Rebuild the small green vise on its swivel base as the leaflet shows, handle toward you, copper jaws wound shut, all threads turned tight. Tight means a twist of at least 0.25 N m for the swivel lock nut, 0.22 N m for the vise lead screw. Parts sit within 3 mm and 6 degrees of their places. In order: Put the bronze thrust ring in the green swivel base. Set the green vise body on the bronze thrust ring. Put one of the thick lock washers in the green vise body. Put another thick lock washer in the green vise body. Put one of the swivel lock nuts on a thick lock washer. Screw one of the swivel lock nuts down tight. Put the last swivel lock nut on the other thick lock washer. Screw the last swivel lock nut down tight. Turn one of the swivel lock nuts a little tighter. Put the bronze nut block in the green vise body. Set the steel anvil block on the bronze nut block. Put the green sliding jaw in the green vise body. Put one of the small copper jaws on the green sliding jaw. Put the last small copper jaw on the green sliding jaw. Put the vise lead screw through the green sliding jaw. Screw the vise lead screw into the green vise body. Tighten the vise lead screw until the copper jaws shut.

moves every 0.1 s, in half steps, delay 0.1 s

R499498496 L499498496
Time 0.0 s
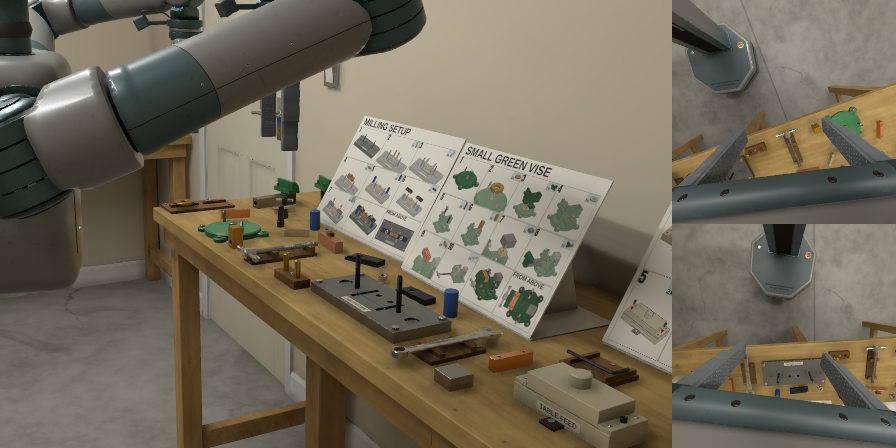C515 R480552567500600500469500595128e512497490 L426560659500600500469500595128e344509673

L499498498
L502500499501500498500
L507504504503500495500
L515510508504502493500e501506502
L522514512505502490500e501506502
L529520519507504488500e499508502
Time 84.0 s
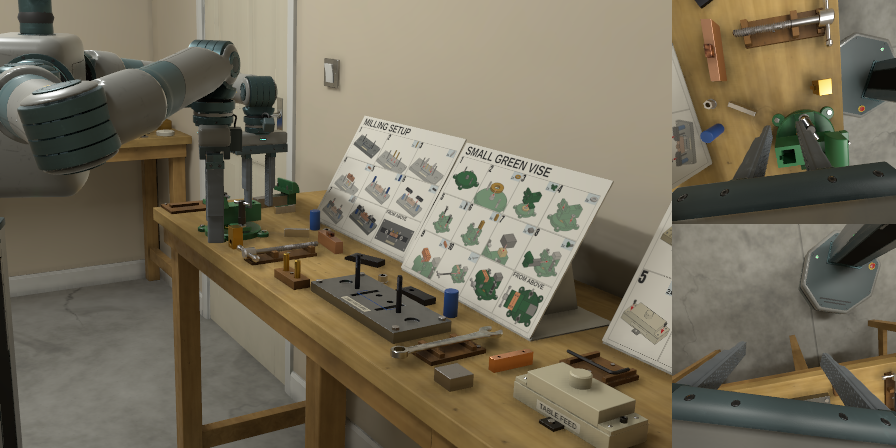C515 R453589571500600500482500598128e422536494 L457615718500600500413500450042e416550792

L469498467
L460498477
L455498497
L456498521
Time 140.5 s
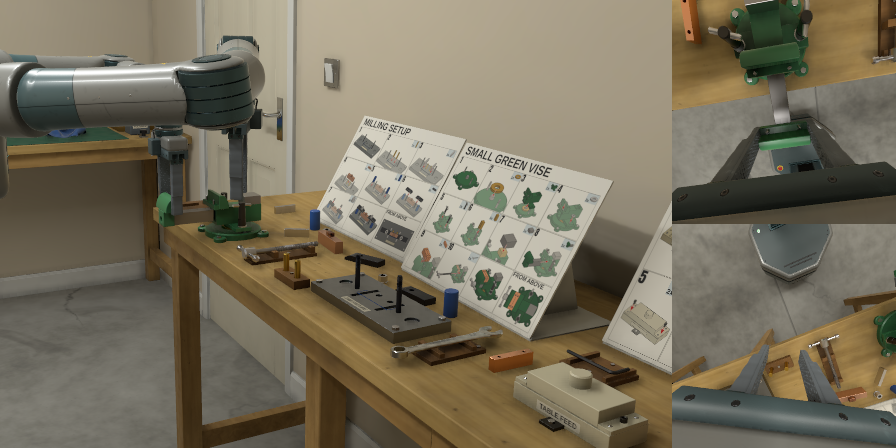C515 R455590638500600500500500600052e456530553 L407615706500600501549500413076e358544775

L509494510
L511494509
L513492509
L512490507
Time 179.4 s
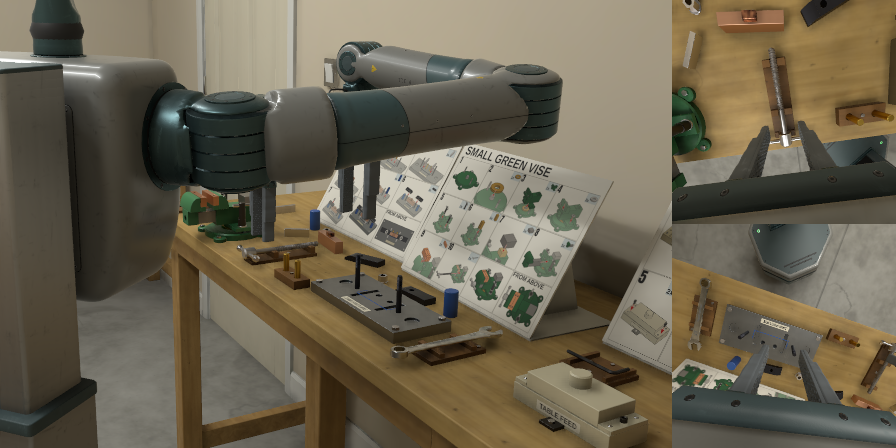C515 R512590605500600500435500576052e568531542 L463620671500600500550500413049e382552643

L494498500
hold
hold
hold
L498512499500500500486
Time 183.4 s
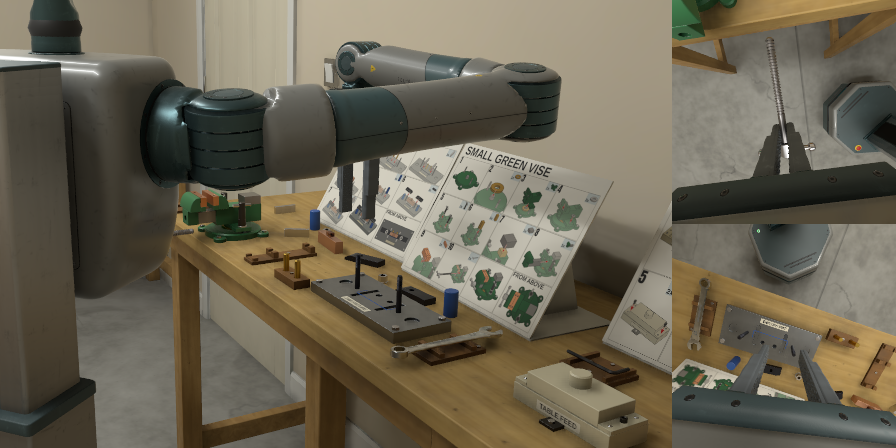C515 R512590605500600500435500576052e568530542 L392624669500600499550499413011e313553637

L432496614
L444496600
L470496576
L493494552
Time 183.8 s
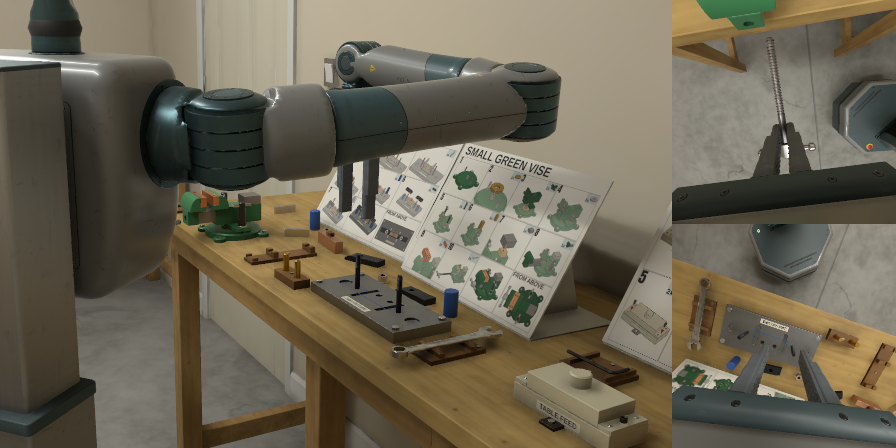C515 R512590605500600500435500576052e568530542 L382624688501600499550499413011e313552637

L506494527
hold
hold
hold
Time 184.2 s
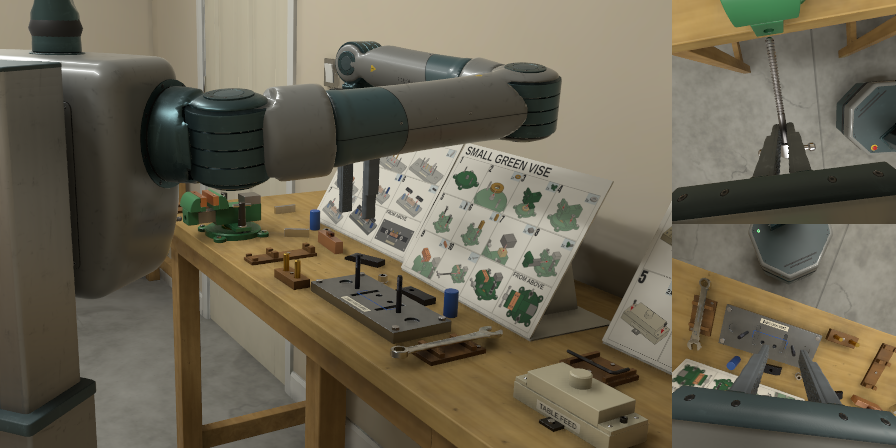C515 R512590605500600500435500576052e568530542 L382624693500600500550500413011e316552638

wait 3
L501496498
L503496497
hold
L501496498
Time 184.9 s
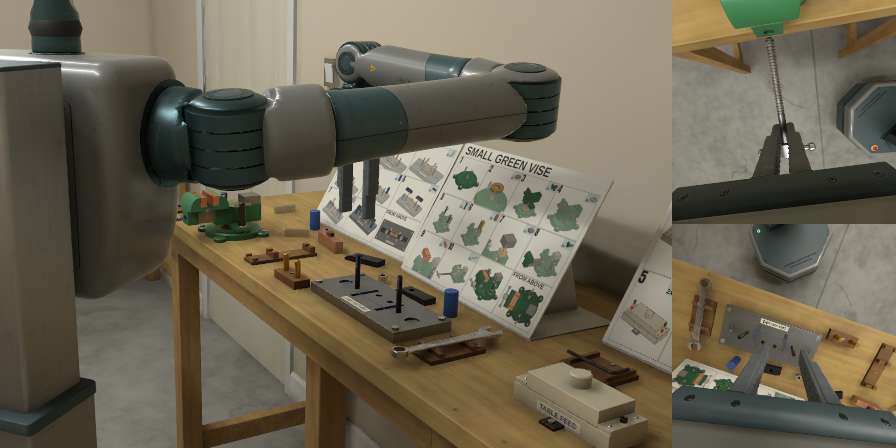C515 R512590605500600500435500576052e568530542 L382624693500600500550500413011e316552638

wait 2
L502496499
L505496503
L510496505
L512496505
L514496506
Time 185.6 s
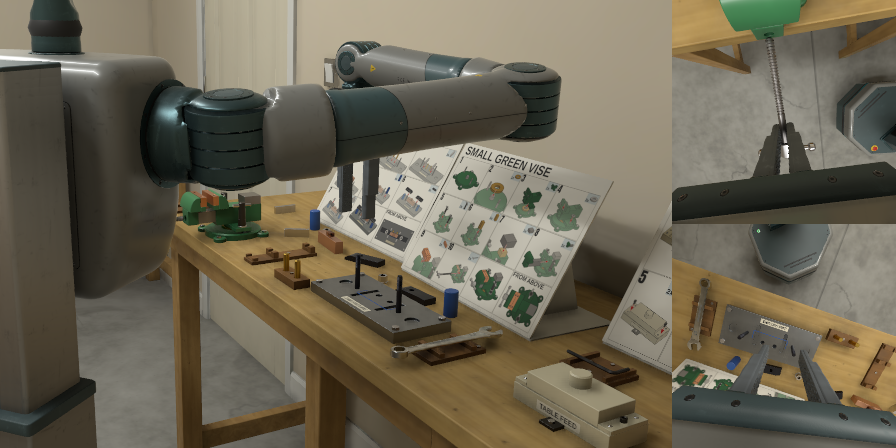C515 R512590605500600500435500576052e568530542 L383624693500600500550500413011e317552639

L514496506
L512496505
L509496503
hold
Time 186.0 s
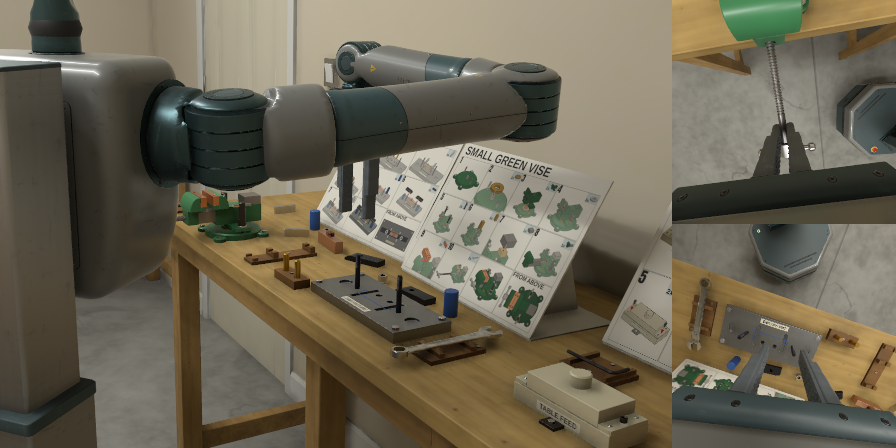C515 R512590605500600500435500576052e568530542 L385624694500600500550500413011e320552639

hold
hold
hold
L514496506
L529496514
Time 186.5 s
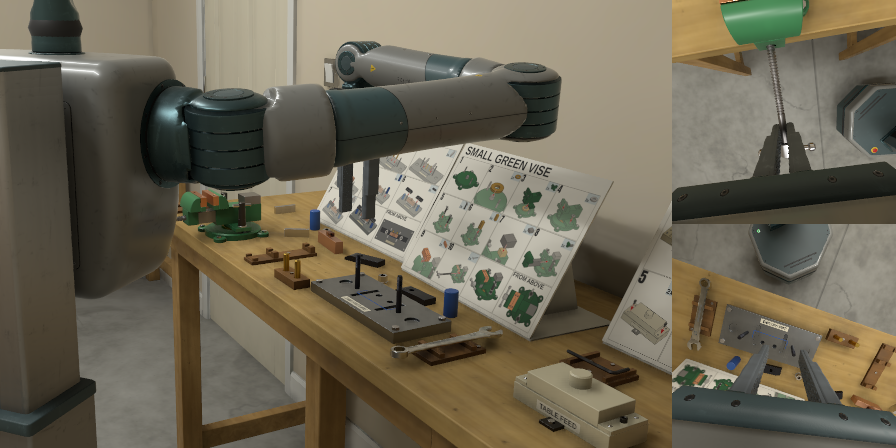C515 R512590605500600500435500576052e568530542 L386624695500600500550500413011e320552640

L549496525
L560496532
L567496536
L570496538
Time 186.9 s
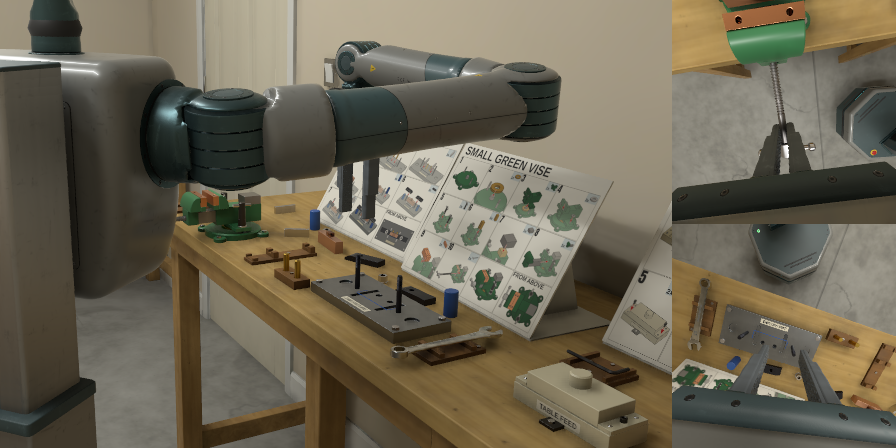C515 R512590605500600500435500576052e568530542 L392624698500600500550500413011e328552642

L570496540
L570496538
L562496534
L552498528502500499515
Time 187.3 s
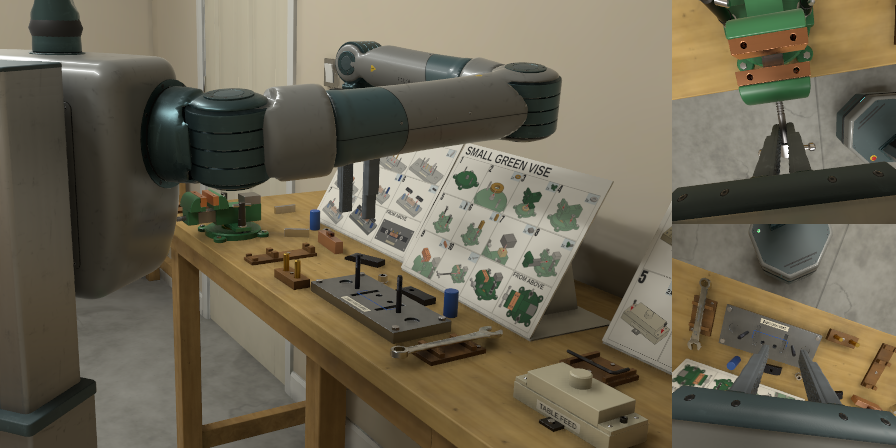C515 R512590605500600500435500576052e568530542 L403624705500600500550500413011e342552645

L534498517
hold
hold
L500494500
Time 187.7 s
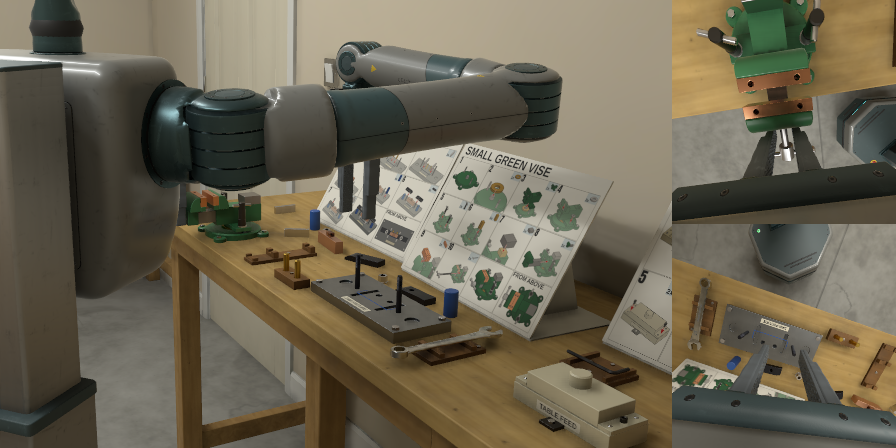C515 R512590605500600500435500576052e568530542 L410624708500600500550500413026e351552646

L498480499
L497464497501500498474
L492452494505498490500
L484448490514498477500
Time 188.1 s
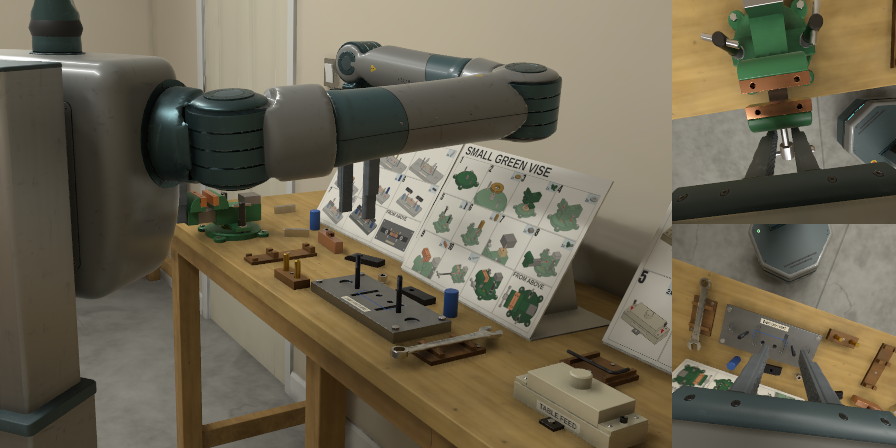C515 R512590605500600500435500576052e568530542 L411621709501600501550500413011e351551646

L477448486525498457500
L467448481535498442500e304518450
L459446475541498429500
L453454470544500422500
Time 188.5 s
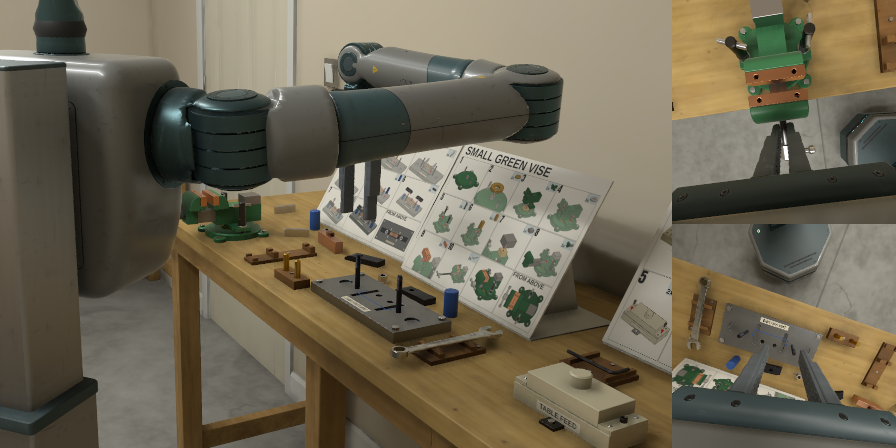C515 R513590606500600499435500576052e568530542 L409618708518598511550501414008e331552643

L463488474542502425500
L477498486530502445500
hold
L498496494
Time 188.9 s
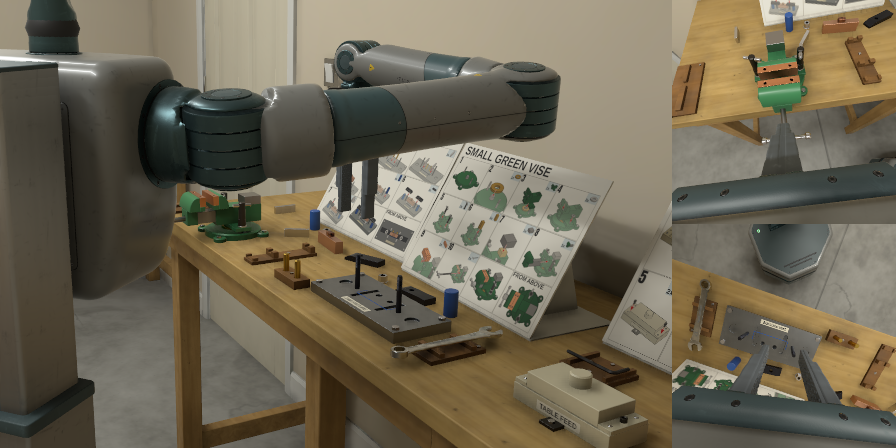C515 R512589605500600500435500576052e568530542 L402613704553579531551501414000e301559629

hold
hold
hold
hold
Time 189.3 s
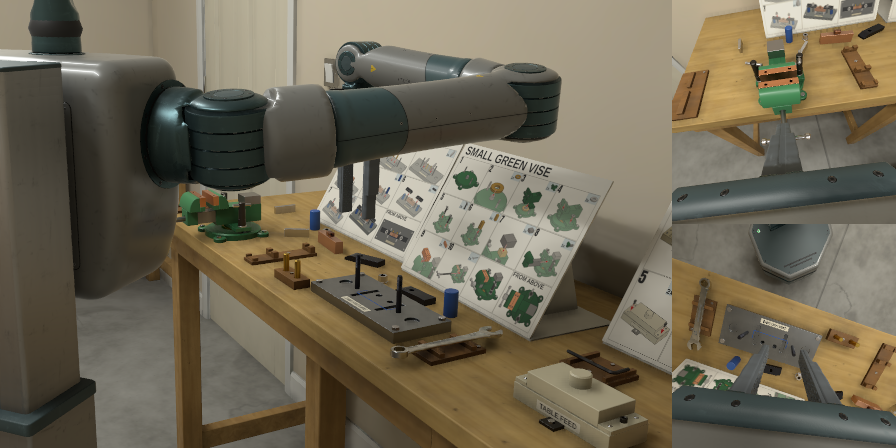C515 R512590605500600500435500576052e568530542 L402613704557575533550500414000e298561627

L491502492509500483500
L483506486521500467500
L473510481528500454500
L470506478531500449500
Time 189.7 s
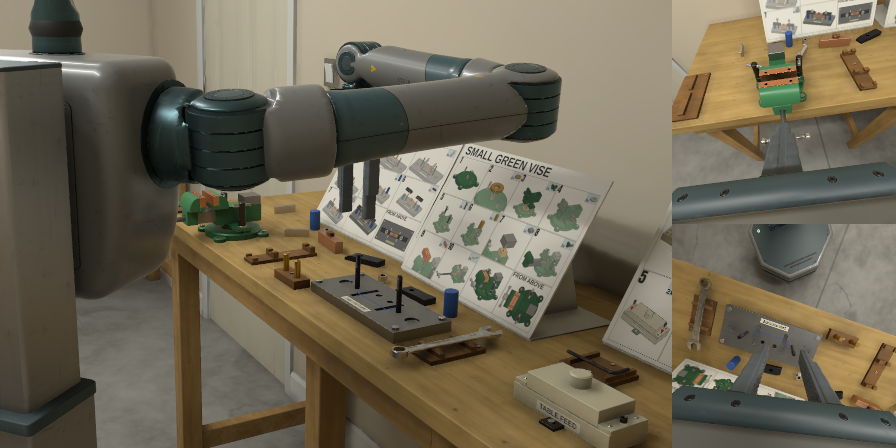C515 R512590605500600500435500576052e568530542 L401614703562570536550500414000e294563623

L471504479531500449500
L477508486527500452500
L485510492525498459500
L491514498522498462500e505618440
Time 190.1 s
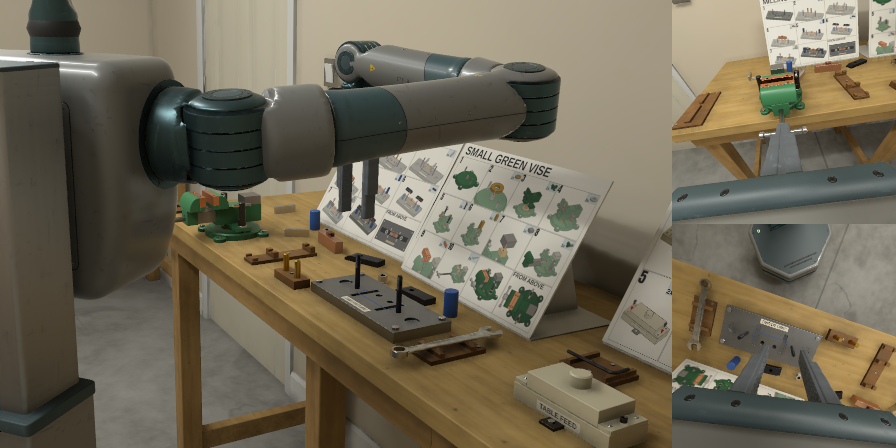C515 R512589605500600500435500576052e568530542 L397615700578544544549500413000e284570612

L494514500521498465500e522638435
L496514499523498464500e541654429
L498518501524498462500e572678420
L501524502525498459500e599684418
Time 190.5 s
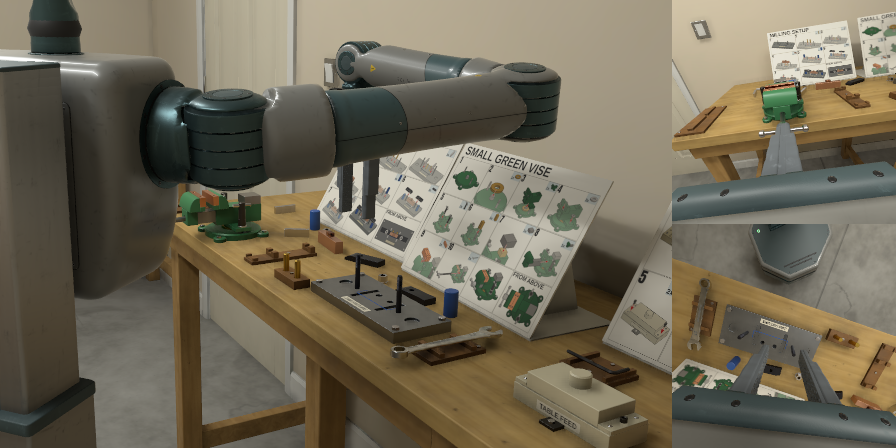C515 R512590605500600500435500576052e568530542 L396617700585523548549500413000e285589603

L500522500519498467500
hold
hold
hold
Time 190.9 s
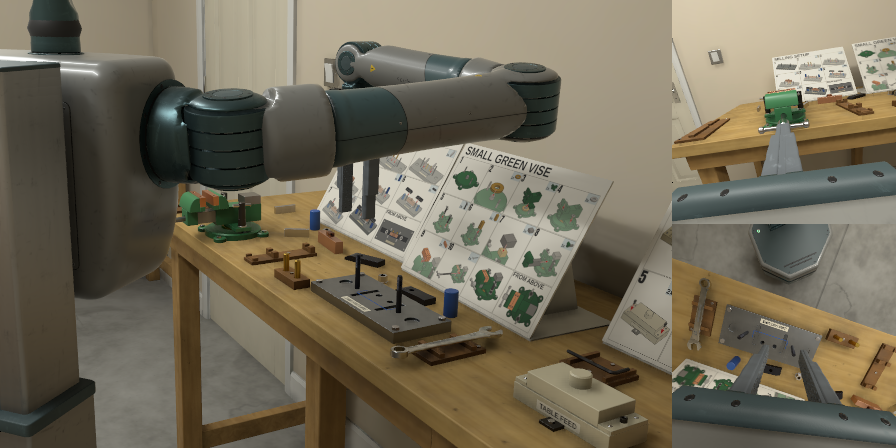C515 R512590605500600500435500576052e568530542 L396621700587502550550500413000e297612592

hold
hold
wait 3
L501496498
hold
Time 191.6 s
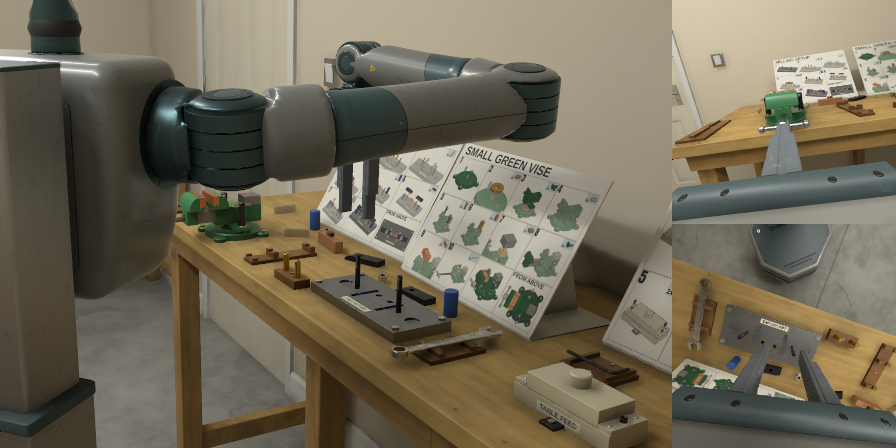C515 R512590605500600500435500576052e568530542 L396621700587500550550500413000e298613591

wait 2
L512498507
L527498515
L542498523
L549498525
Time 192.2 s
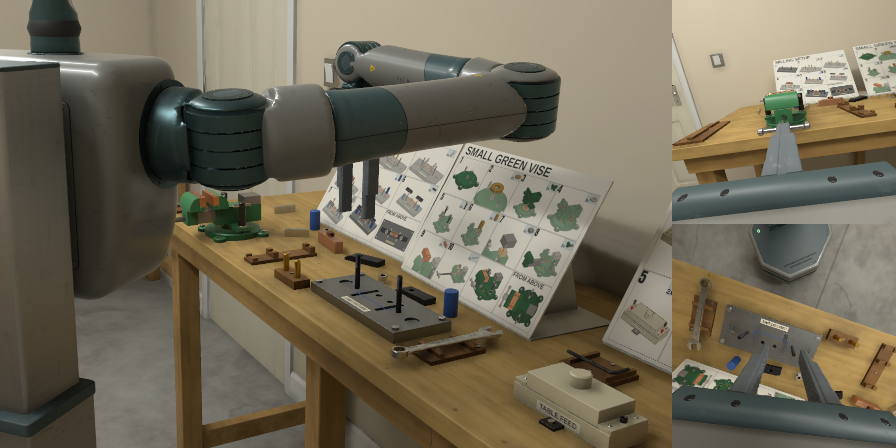C515 R512589605500600500435500576052e568530542 L399621702587500550550500413000e300614592

L549498525
L542498523500498500500
L532498517
L522496512
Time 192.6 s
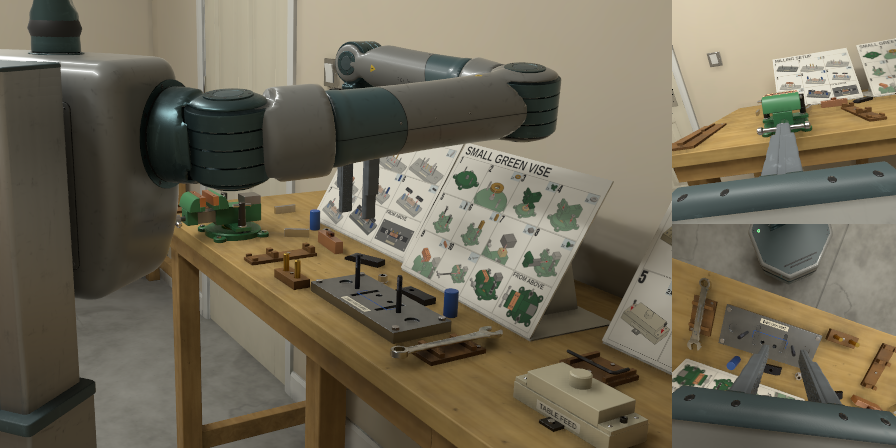C515 R512590605500600500435500576052e568530542 L406621706586500550550500414000e305614597

L509490503
L499482498
L494462495
L499446496
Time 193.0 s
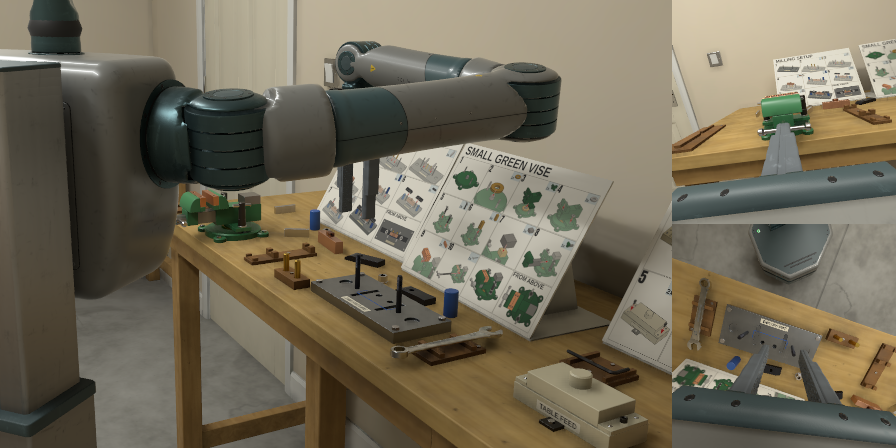C515 R512590605500600500435500576052e568530542 L408620707586500551551500414000e307614599

L521450500
L542470500
L550500485
L547522467
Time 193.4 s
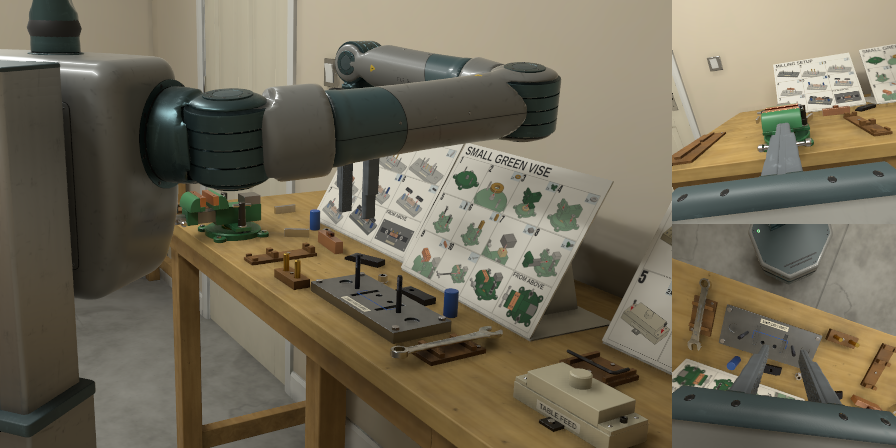C515 R512589605500600500435500576052e568530542 L411613707586500551551500414000e305610602

L531550466
L515568475
L499574502
L483570528
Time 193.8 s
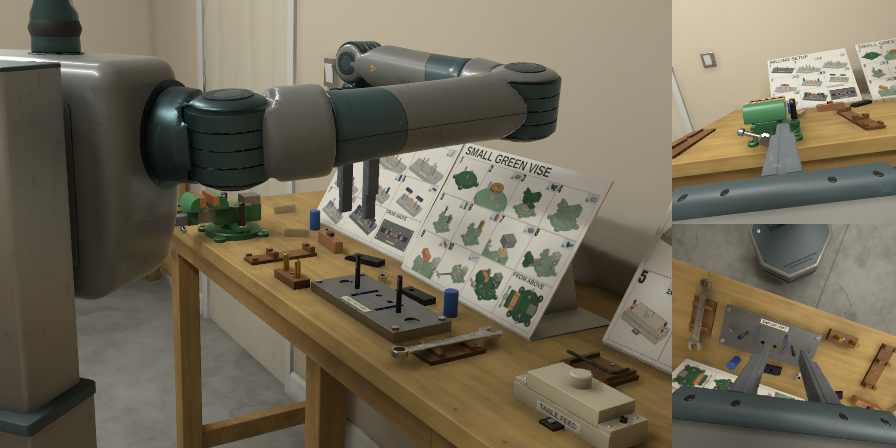C515 R512589605500600500435500576052e568530542 L416621703586500551551500414000e308615599

L470546553
L463520563
L461482564
L467452556
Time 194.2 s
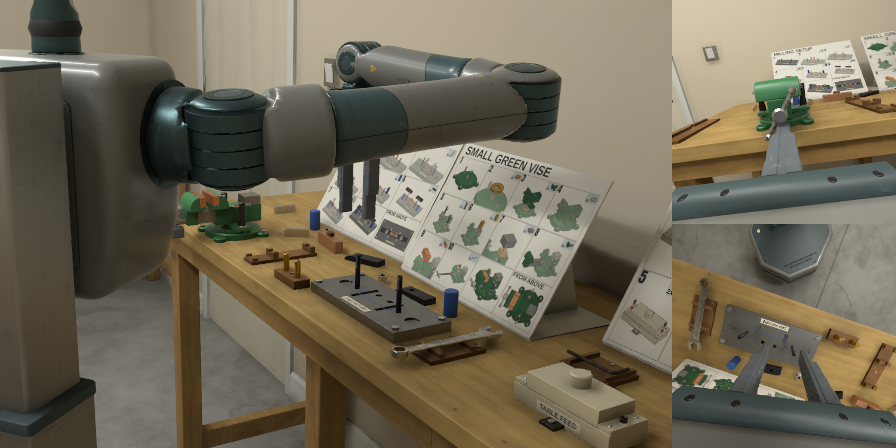C515 R512590605500600500435500576052e568530542 L412628711586500551551500414000e316619599

L481430533
L496420507
L514422477
L527438452
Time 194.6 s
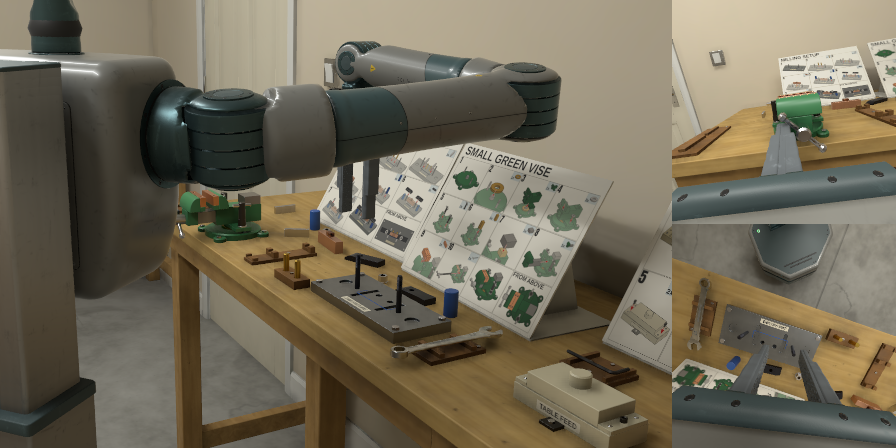C515 R512590605500600500435500576052e568530542 L409618716586500551551500414000e314613605

L537468435
L540496432
L532508447
L519506467
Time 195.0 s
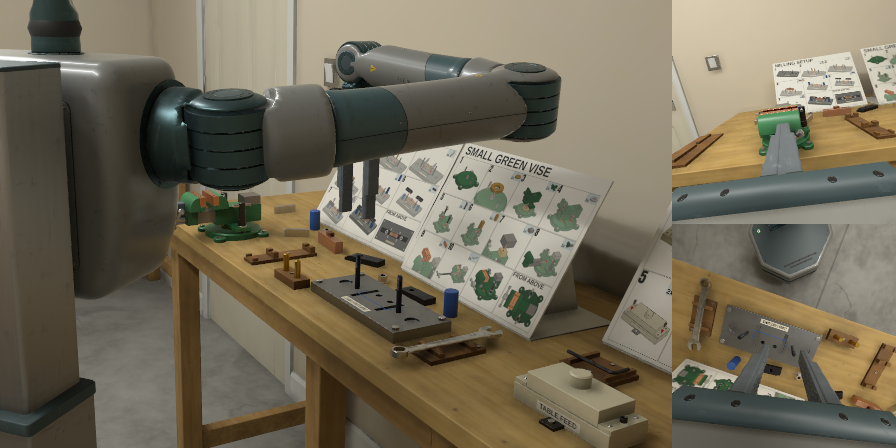C515 R512589605500600500435500576052e568530542 L415614707586501551551500414000e307610603

hold
L502500493
hold
hold
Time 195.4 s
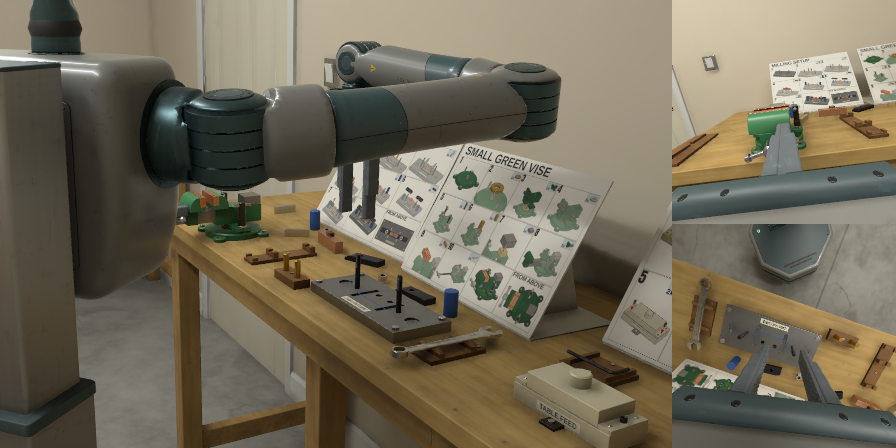C515 R512590605500600500435500576052e568530542 L416615704586500551551500414000e307612602

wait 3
L498498499
hold
hold
L499498498
hold
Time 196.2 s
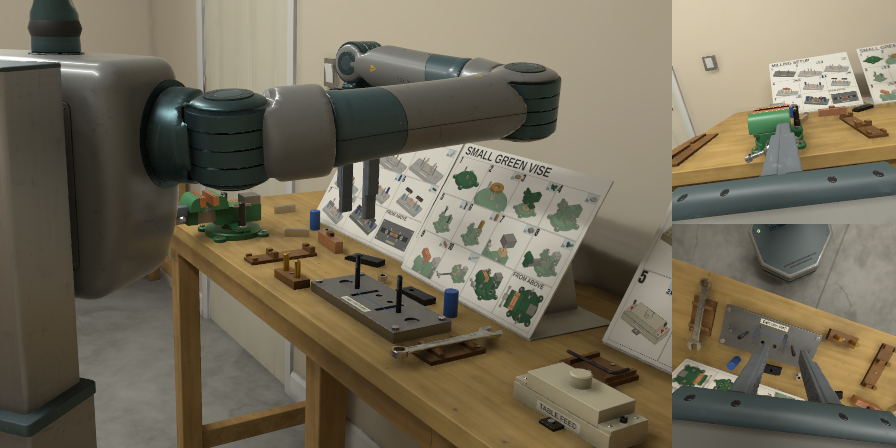C515 R512590605500600500435500576052e568530542 L416615704586500551551500414000e307612602

hold
L507532488
L510564484
L499588502
L481582533
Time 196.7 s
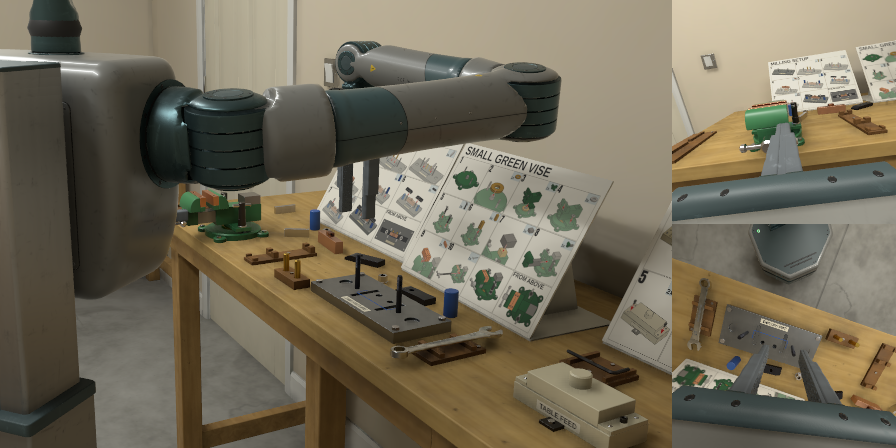C515 R512590605500600500435500576052e568530542 L417619703586500551551500414000e309615600

L463550565
L453510581
L457458571
L471422548e477446549
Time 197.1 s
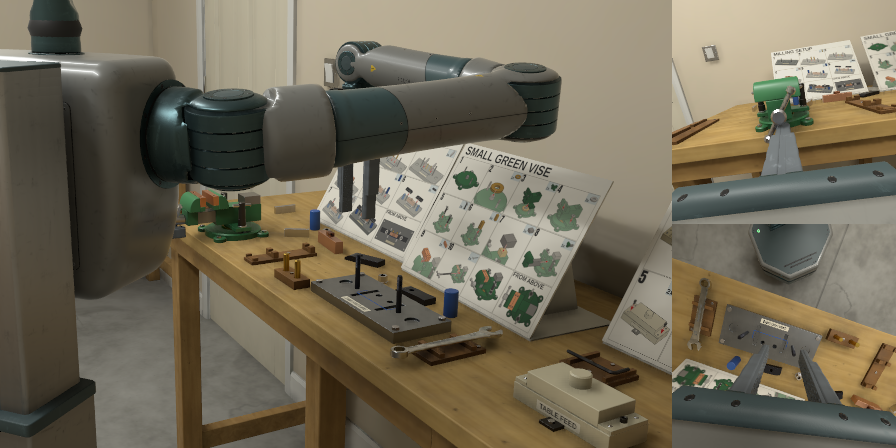C515 R512590605500600500435500576052e568530542 L413628711586500551551500414000e318619600

L495404506
L519408467
L540444432
L550486416
